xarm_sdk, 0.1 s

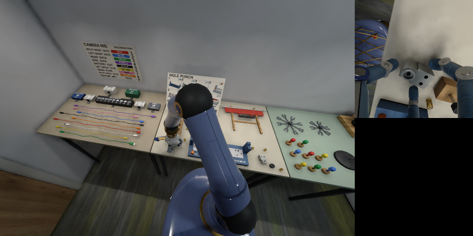R 369 260 25, 0 0 -100, 99 -17 0, 57, tips 0 -37 146, 32 18 146, -32 18 146. Base. Camera 14 164 790, 61 11 -79, 18 -98 0
arm.set_servo_cartesian([369.4, 259.6, 24.8, 179.9, 0.3, 80.3])
arm.set_gripper_position(341)
arm.move_thumb(0.0, -36.7, 146.2)
arm.move_index(31.5, 18.0, 146.4)
arm.move_middle(-31.9, 17.8, 146.4)
base.move(0.0, 0.0, 0.0)

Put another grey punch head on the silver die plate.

arm.set_servo_cartesian([369.4, 260.0, 24.6, 179.8, 0.2, 80.3])
arm.set_gripper_position(311)
arm.move_thumb(0.0, -33.7, 146.2)
arm.move_index(28.5, 16.5, 146.4)
arm.move_middle(-28.9, 16.3, 146.3)
base.move(0.1, 0.2, 0.0)
